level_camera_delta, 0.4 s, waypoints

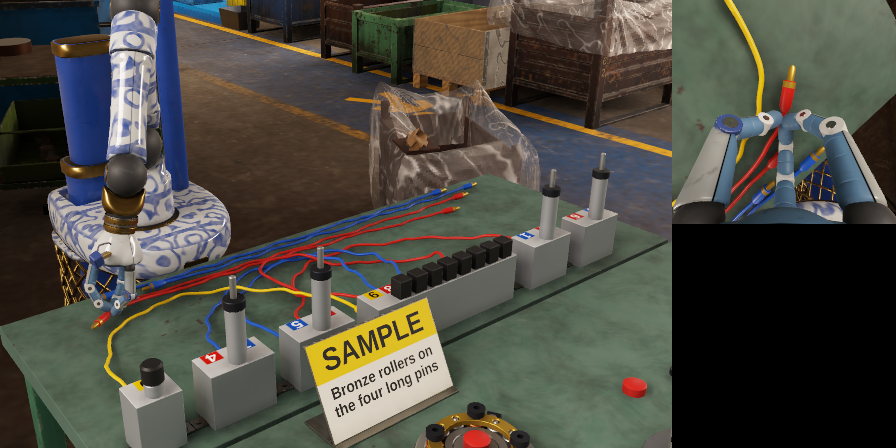R -420 741 1299, -16 97 -20, -77 0 64, 0, tips 0 -11 143, 5 3 140, -4 5 141. Base. Camera 764, 0 40 91, 100 1 0

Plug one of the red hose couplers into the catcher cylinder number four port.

R507461492500500500511t500517491i483490488m516487487 B500500500
